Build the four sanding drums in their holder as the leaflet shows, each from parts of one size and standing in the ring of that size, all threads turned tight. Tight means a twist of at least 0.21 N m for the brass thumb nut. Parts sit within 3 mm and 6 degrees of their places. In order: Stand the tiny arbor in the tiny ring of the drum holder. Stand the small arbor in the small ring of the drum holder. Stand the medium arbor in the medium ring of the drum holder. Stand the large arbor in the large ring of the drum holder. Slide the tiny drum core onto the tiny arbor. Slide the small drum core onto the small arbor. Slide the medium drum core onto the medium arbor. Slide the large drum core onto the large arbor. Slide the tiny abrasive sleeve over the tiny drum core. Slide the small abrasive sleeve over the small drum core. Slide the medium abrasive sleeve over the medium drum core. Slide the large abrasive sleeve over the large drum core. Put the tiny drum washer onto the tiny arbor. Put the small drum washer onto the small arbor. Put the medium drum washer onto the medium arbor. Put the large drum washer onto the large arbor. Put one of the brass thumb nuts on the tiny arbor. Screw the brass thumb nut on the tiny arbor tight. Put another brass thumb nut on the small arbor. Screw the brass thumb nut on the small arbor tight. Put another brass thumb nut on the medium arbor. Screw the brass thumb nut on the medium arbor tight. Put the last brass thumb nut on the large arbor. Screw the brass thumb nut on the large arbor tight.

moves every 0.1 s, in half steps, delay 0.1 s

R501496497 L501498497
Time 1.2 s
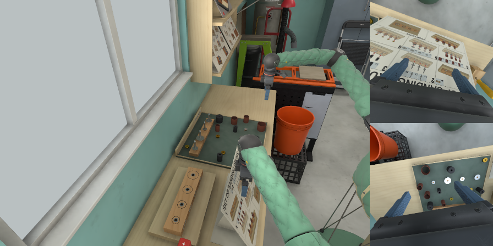C536 R614689566500600500474500403110e732653608 L550708411500600500474500403110e587671291

R501494497 L501494497
R503488497e488486498 L501488497e495496509
R503478497e488476498 L503480497e494486507
R503470497e487466499 L503470497e494476507
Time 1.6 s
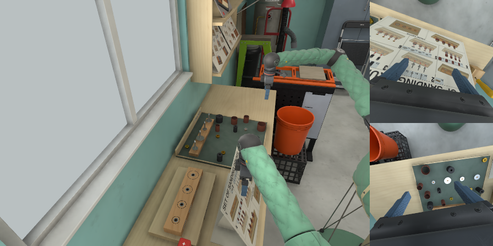C536 R614689566500600500474500403110e732653608 L550707411500600500474500403110e587670291

R503462497e487460499 L503464497e495468509
R501454497e486454497 L501456497e495462509
R501446497e486450497 L501448497e495460509
R501444497e486448497 L501446497e493458509
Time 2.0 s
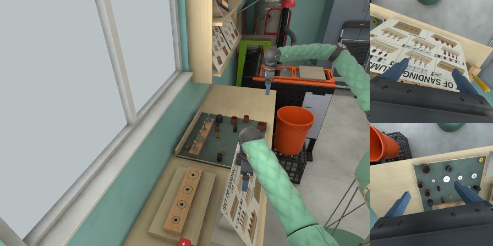C536 R614679566500600500474500403110e732645608 L550698411500600500474500403110e587663291

R501448497e486448497 L501448497e493458509
R503452497e488450497 L501452497e495460509
R503460497e488458498 L502462499e495466509
R503460497e487460499 L504460498e493468509
